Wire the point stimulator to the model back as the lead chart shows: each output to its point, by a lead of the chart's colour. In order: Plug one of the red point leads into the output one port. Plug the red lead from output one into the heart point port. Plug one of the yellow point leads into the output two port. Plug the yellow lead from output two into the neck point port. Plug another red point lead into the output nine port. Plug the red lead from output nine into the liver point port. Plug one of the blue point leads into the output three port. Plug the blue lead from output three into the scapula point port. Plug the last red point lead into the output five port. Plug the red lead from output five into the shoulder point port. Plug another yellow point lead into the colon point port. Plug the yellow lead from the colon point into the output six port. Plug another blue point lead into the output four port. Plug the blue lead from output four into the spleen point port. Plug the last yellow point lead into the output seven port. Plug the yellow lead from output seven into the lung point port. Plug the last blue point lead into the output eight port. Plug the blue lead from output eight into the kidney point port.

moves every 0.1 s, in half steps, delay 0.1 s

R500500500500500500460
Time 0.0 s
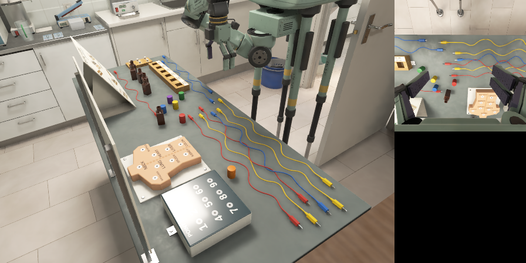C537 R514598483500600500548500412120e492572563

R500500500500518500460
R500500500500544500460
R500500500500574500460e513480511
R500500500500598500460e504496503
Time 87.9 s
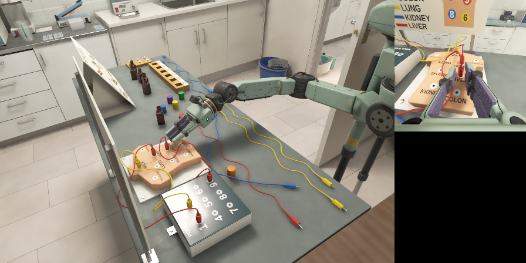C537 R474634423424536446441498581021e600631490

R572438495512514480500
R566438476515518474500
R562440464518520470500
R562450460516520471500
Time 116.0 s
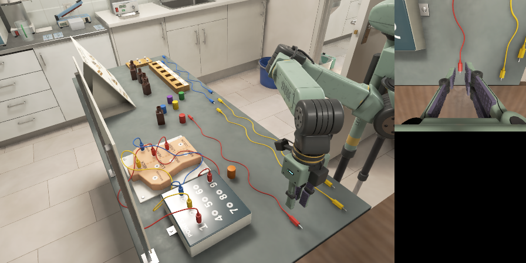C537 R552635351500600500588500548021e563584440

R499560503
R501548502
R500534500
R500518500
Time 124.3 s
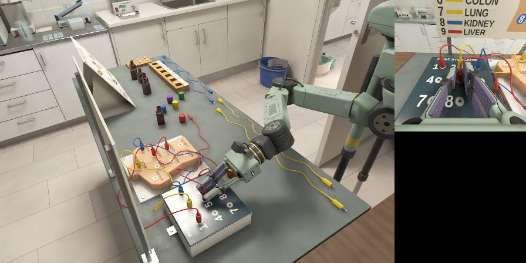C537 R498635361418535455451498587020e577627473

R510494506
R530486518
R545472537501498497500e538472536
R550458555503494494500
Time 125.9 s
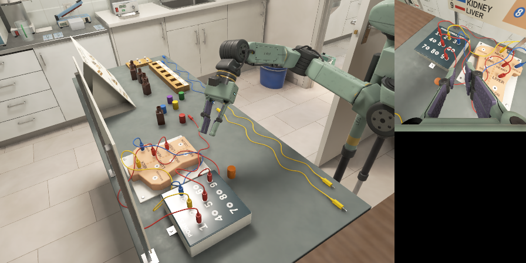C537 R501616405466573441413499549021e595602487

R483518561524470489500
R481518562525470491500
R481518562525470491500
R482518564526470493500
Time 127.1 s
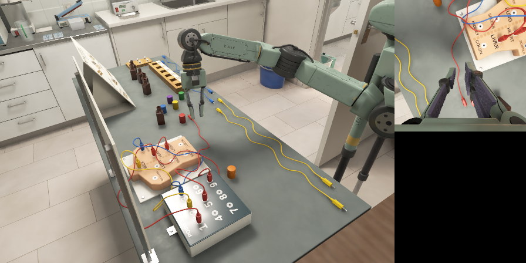C537 R491626445504597476401500484021e575594467

R480524581524468507500
R480524586523468508500
R480520586523470508500
R482516580520472507500
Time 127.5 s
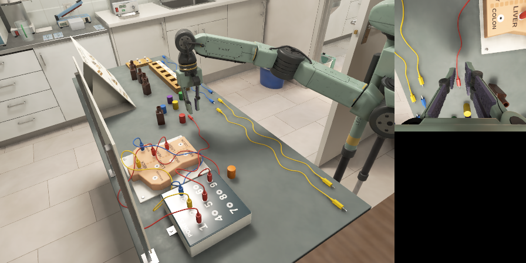C537 R487631462503600492408500462021e572594464

R487510559514480506500
R492508532
R496506509
hold
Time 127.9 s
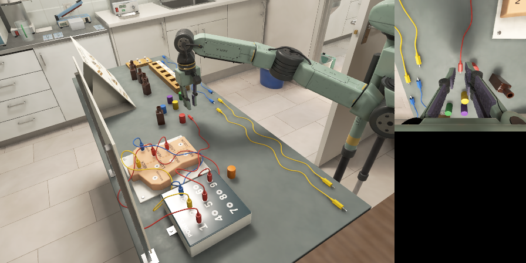C537 R485633472501600499413500451021e572594463

R499504503
hold
R500502500
hold
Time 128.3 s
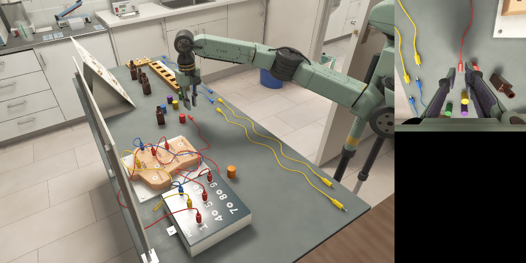C537 R485634472501600500413500451020e572594463

hold
R501526502
R501552502500498500500
R501566502
R501560502499498503500
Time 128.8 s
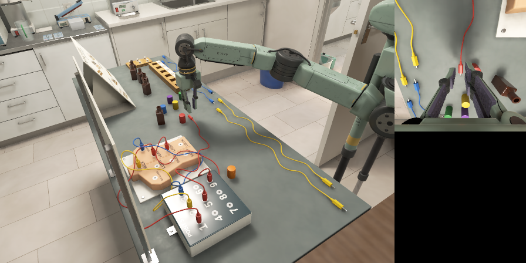C537 R485639473501600500413500451021e573597465

R503548501
R501534502
R500520500
hold
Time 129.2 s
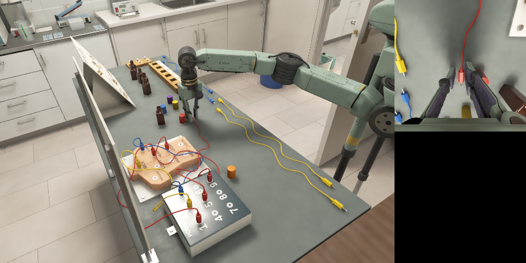C537 R485649473499600500413499450021e575602470

R500502500
hold
hold
R500502500500500500491
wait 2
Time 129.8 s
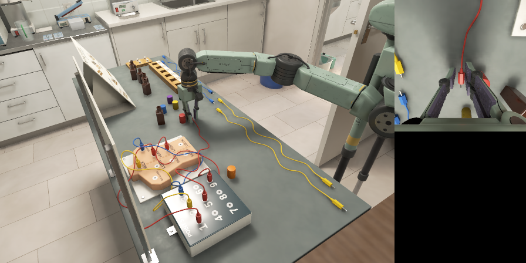C537 R485650473499600500413499450020e575602470

hold
R503486496500502500500
R510460490499504498500
R523434479497508499500
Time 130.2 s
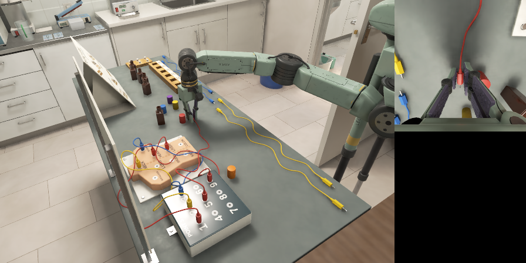C537 R485650473500600500413500451013e575602470

R537418467497514499500
R544414456496520497500
R545412449494522497500
R540412440491522496500
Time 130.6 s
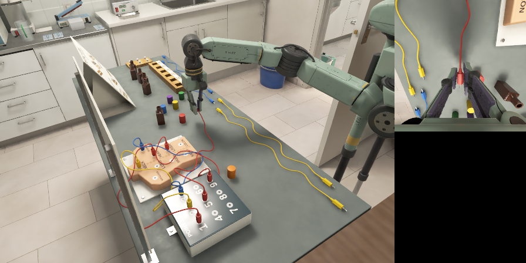C537 R492634466500600498409499459013e580594472

R527418433491524496500
R508422418491526496500
R488432411489524497500
R473442408486526496500
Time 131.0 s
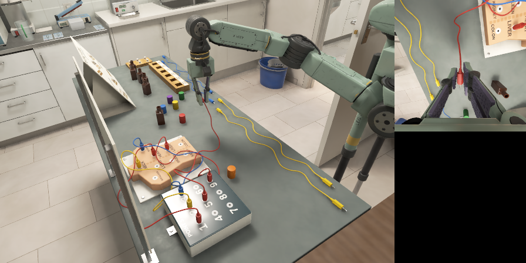C537 R497617453501600493403499475013e581586470

R463450406485526497500
R458454405484528500500
R458458405482528501500
R457456403480528501500
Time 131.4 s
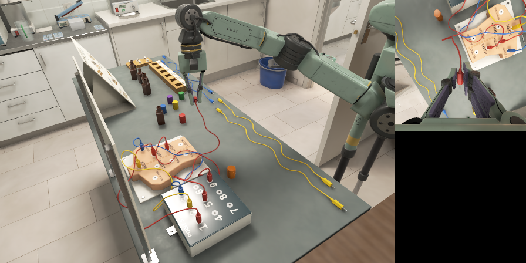C537 R491606433501598482400499494013e572582456

R457458403479528502500
R459460402479530502500
R459462404478530505500
R460462405477528508500
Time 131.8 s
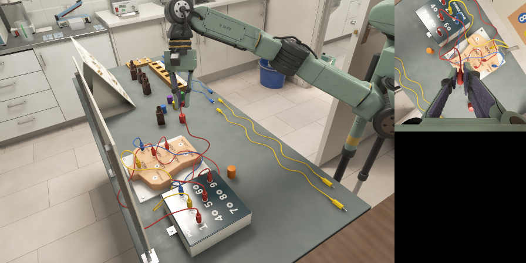C537 R482597413495595468401500515013e565579441

R462462409473528510500
R464462413473528510500
R466462412474528512500
R466464412474528514500
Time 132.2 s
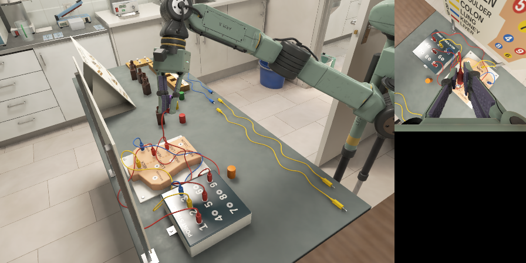C537 R474589394482588455406499535013e564579434

R466470416474526514500
R462488425473526517500
R457516437474526519500
R459550470474524519500
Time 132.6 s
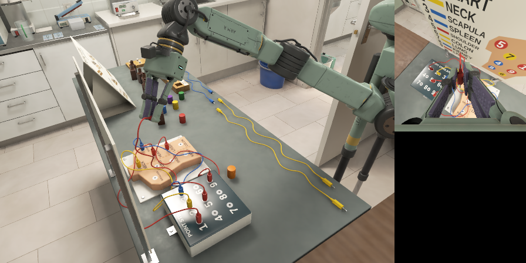C537 R467584376465576445415498552013e563580436

R465576507475524520500
R475590538476524522500
R483598548477524524500
R489602542477522524500
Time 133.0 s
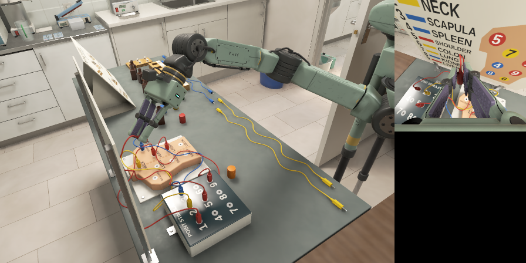C537 R459597375445560442426498567013e566592453

R495606537478520523500
R499602528482518521500e536550558
R501598518484514517500e529540541
R505584509489508513500
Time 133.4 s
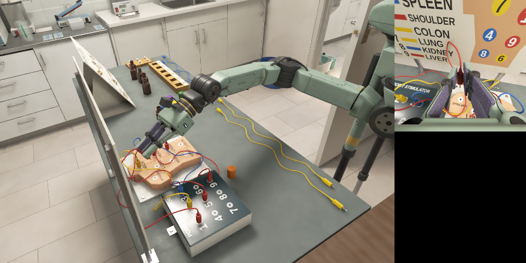C537 R458618383428541444437497578013e574605470

R506560506
R504538503
R500518500
R497508499
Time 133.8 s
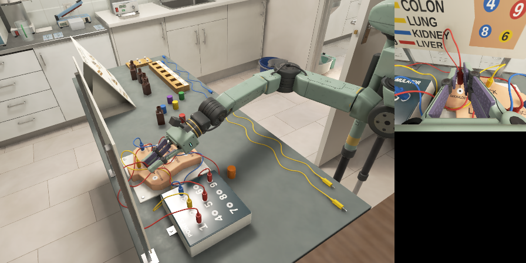C537 R458631384424534444440498580013e577612473

R497504499
R497502499
R500502500
hold
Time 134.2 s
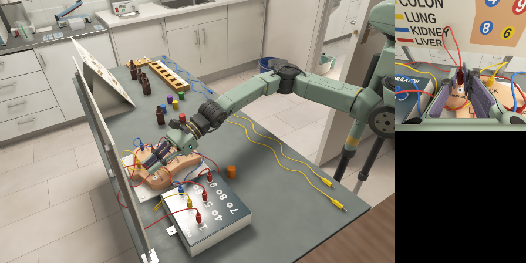C537 R458633384424534445440498580013e576613473

R500500500
hold
R500502500
R501508502
R501514502
R498518501
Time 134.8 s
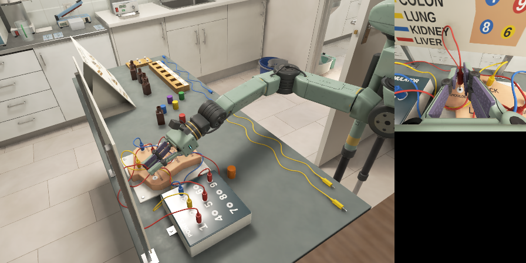C537 R458633384424534445440498580013e576614473

R500514500
R504506503
R507502505
R509502509
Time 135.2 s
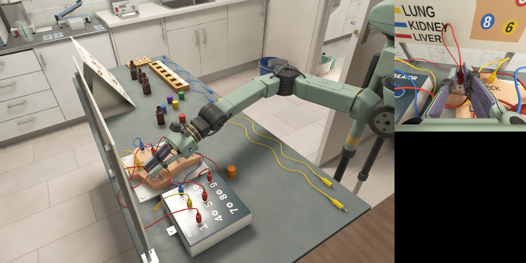C537 R458635384424534444440497580013e576615473

R509504509
R509504509
R506504506
R502504504
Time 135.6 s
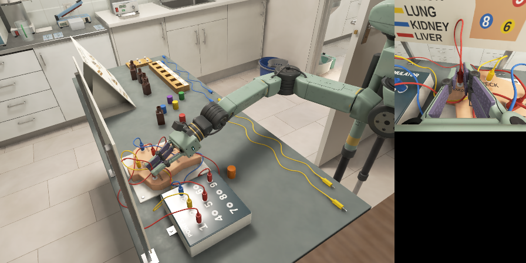C537 R460636385424534444440498580013e578616475

R498504501
hold
hold
hold
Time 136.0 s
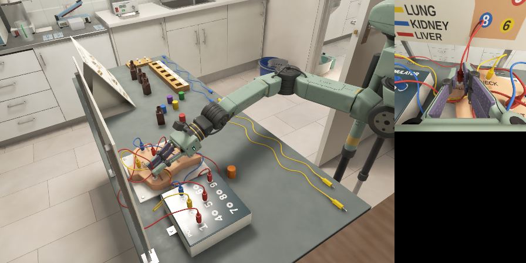C537 R460636386424534444440498580012e578616475

hold
R500500500
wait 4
R500506500500500500494
R498510501
R498516501502500499500
R498522501
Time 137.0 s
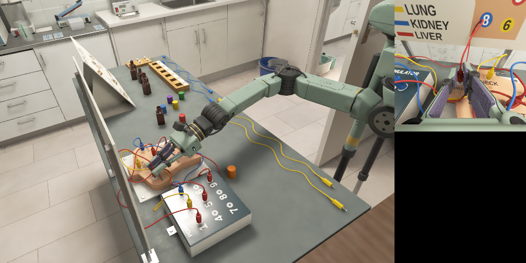C537 R460636386424533444440498580012e578616475

R498524501
R498524501503500496500
R497524499505500493500
R497520499508500489500
